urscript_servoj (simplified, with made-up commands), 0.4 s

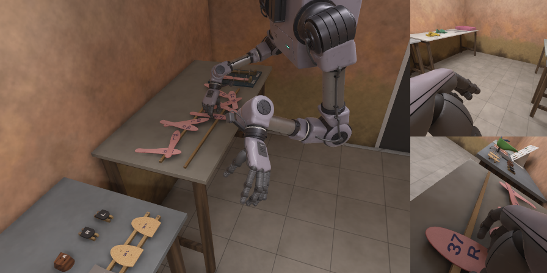R joints -25 39 107 69 -55 -55, 293 -351 815, -4 5 -100, 59 80 1, 31, tips 15 15 109, 24 78 111, 5 43 74, -11 40 66, -27 38 59. L joints -18 -3 133 -51 -88 105, 328 400 1053, 58 21 -79, 27 -96 -5, 96, tips 15 12 123, 26 -105 124, 5 -106 125, -16 -106 122, -40 -102 103. Torso joints 639. Base. Camera 427 949 1628, -4 -81 -58, -99 12 -9
right: servoj([-0.4440, 0.6828, 1.8726, 1.1994, -0.9670, -0.9581])
right: rq_move(172)
right: set_thumb([0.015, 0.015, 0.109])
right: set_index([0.024, 0.078, 0.111])
right: set_middle([0.005, 0.043, 0.074])
right: set_ring([-0.011, 0.040, 0.066])
right: set_little([-0.027, 0.038, 0.059])
left: servoj([-0.3132, -0.0603, 2.3291, -0.8841, -1.5294, 1.8364])
left: rq_move(0)
left: set_thumb([0.015, 0.012, 0.123])
left: set_index([0.026, -0.105, 0.124])
left: set_middle([0.005, -0.106, 0.125])
left: set_ring([-0.016, -0.106, 0.122])
left: set_little([-0.040, -0.102, 0.103])
set_torso([0.639])
set_base([0.000, 0.000, 0.0000])

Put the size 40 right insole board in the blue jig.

right: servoj([-0.4983, 0.7512, 2.0537, 1.1012, -0.8956, -0.7685])
right: rq_move(170)
right: set_thumb([0.015, 0.014, 0.110])
right: set_ring([-0.012, 0.040, 0.066])
left: servoj([-0.3129, -0.0569, 2.3296, -0.8822, -1.5315, 1.8372])
set_base([0.000, 0.000, -0.0001])
